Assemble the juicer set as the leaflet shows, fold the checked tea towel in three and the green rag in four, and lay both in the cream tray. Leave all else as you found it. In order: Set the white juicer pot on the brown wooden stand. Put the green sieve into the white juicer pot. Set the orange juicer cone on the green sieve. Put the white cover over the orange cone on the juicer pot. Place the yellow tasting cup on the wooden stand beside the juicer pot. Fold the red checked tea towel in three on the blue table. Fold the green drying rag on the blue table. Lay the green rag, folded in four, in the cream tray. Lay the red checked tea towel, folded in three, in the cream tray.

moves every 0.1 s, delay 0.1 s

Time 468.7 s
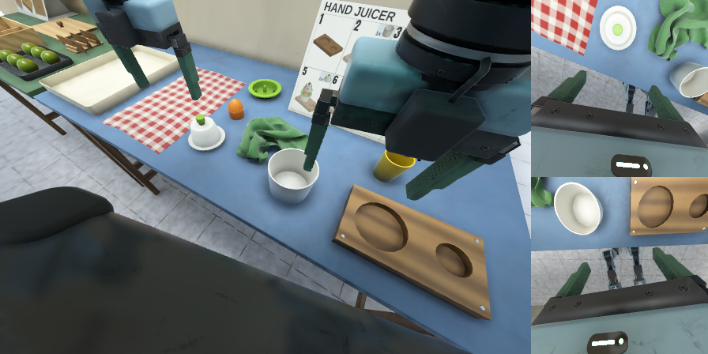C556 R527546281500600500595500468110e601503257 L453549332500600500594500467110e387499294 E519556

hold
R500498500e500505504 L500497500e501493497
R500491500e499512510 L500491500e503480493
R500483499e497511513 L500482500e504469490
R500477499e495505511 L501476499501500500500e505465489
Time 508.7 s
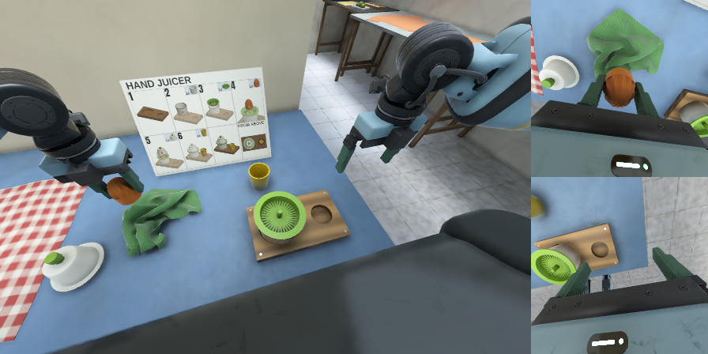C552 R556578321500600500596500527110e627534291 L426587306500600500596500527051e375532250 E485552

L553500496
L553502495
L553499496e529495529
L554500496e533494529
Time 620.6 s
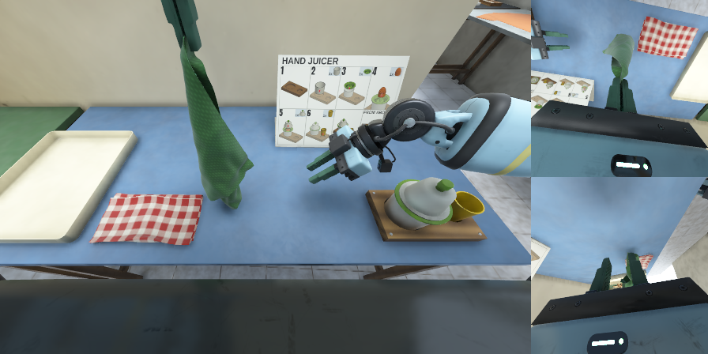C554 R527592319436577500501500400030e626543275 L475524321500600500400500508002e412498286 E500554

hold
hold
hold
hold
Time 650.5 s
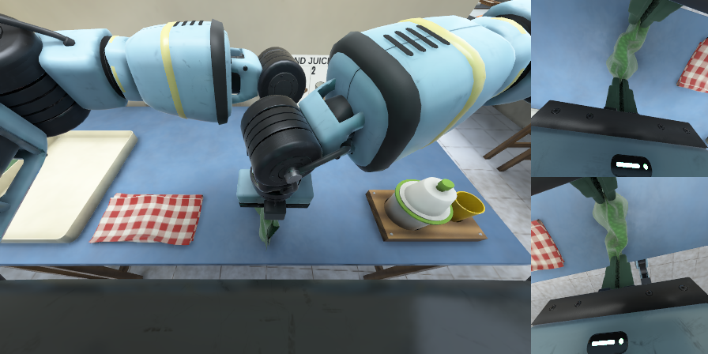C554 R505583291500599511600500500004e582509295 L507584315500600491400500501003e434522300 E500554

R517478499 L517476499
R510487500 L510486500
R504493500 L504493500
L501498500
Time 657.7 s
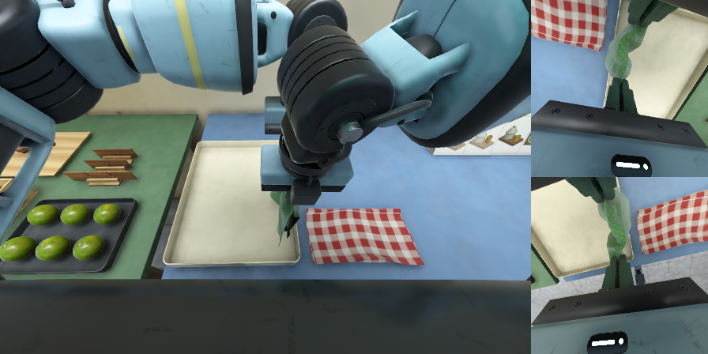C554 R512574290500599511600500500004e588507292 L513574315500600491400500501003e439519300 E500554

hold
hold
hold
hold
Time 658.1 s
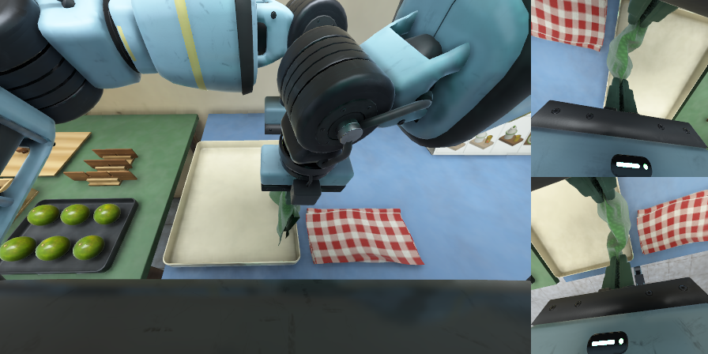C554 R512574290500599511600500500004e588507292 L513574315500600491400500501003e439519300 E500554

hold
hold
hold
hold
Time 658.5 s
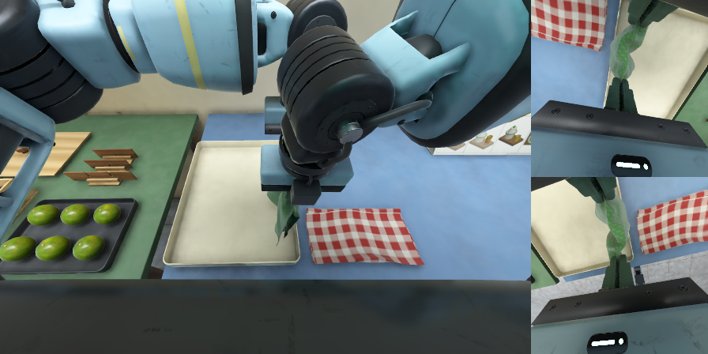C554 R512574290500599511600500500004e588507292 L513574315500600491400500501003e439519300 E500554

hold
hold
hold
Re501510504
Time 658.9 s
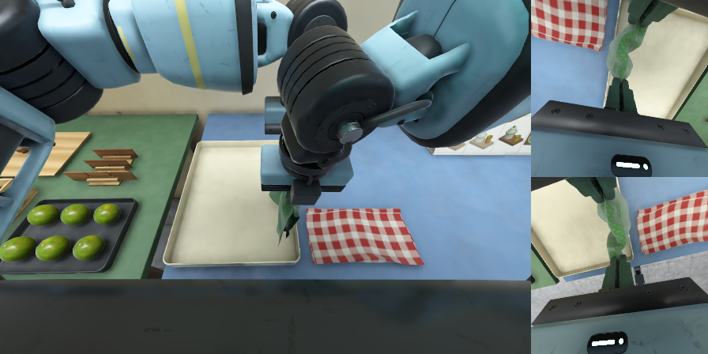C554 R512574290500599511600500500004e588507292 L513574315500600491400500501003e439519300 E500554

Re501520508
Re503526510
Re501525509
R500502500e500524508 L500501500
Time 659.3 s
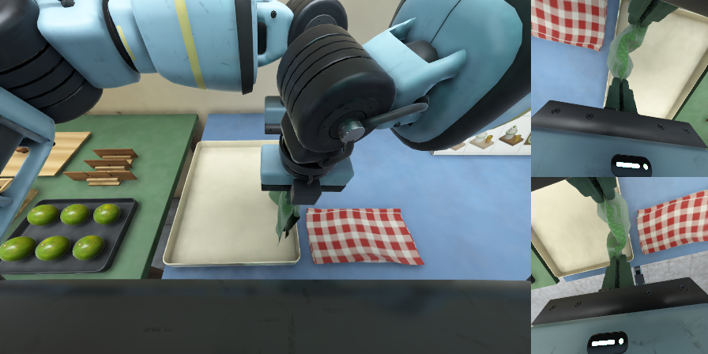C554 R512574290500599511600500500004e589517296 L513574315500600491400500501003e439519300 E500554

R500510497500499500500e499520506 L500510497500499500500
R500520492500498500500e498517505 L501522494500498500500
R497529492e494517506 L497531494500498500500
R492534495e489524508 L492535496e495510503
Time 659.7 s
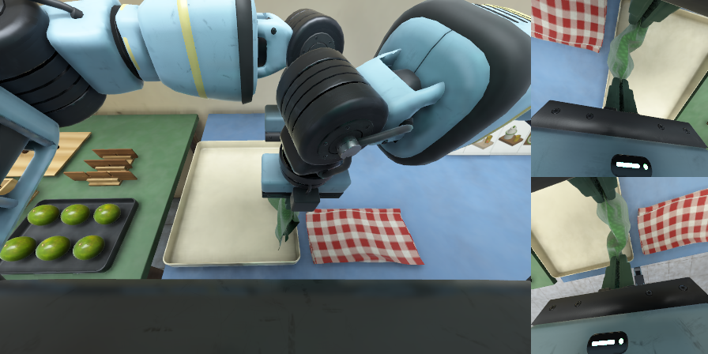C554 R512580288500599511600500502004e588525298 L513580313500600491400500499003e438523301 E500554

R481530498e478524510 L481531499500499497500e476515502
R470520499500500499500 L470519500500499495500e460513500
R463516500 L462516500500500494500
R462516499500500499500 L462515500500500494500
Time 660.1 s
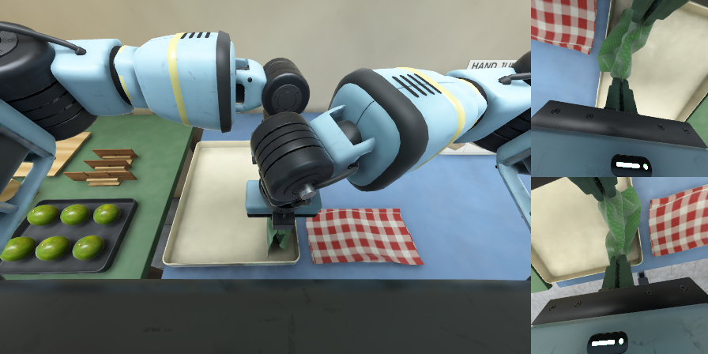C554 R502592288501599510600499502004e574533302 L503593312505600491400504498003e423529301 E500554

R466517499500500499500 L466518499500500494500
R469517500 L469518500500500494500
R471518500500500499500 L470519500500500494500
R471520500 L471520500500500493500e463513486
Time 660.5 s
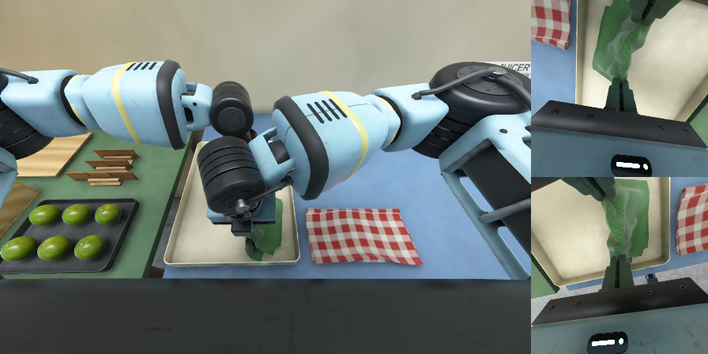C554 R487600287502599510600497502004e558538303 L489601312514599492401514498003e405536296 E500554

R472521500501499499500 L472521500500500493500
R474520499 L473520500500500493500
R476518500500500499500 L476518500501500493500
R478517500 L477518500501500494500
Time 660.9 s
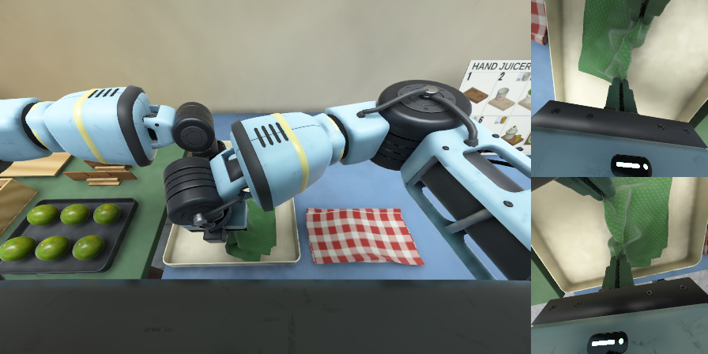C554 R475608287504599511600495502004e545543302 L477609311524597492403524498003e391541289 E500554

R479517499500500499500 L478517500500500494500
R479517500 L479517500500500493500
R481516500500500499500 L481516500500500494500e482509484
R484513500 L484514500500500495500e485506486
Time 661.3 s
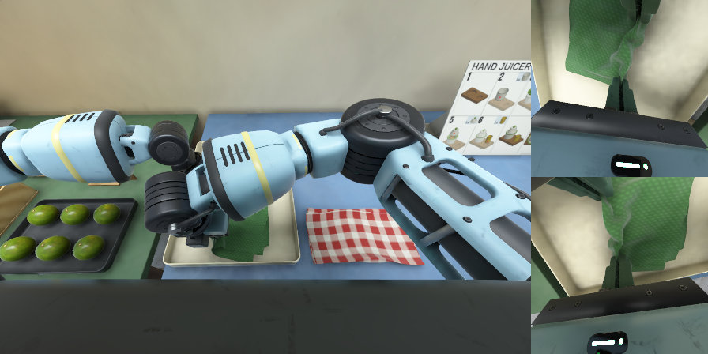C554 R466616287506599510600494502004e536547299 L467616311534594492406534498003e381547281 E500554

R490508500 L490508500500500497500
L496503500
hold
hold
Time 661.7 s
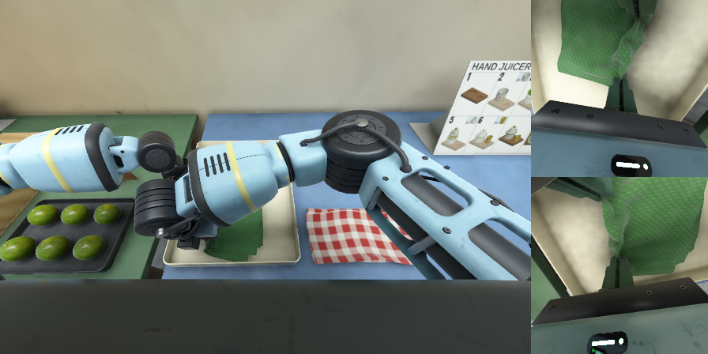C554 R462619287507599510600493502004e533549297 L464619311537593492407537498003e379548278 E500554

hold
R500500500500500500540 L500500500500500499540
R500500500500500500540 L500500500500500499540
R500500500500500500540 L500500500500500500540
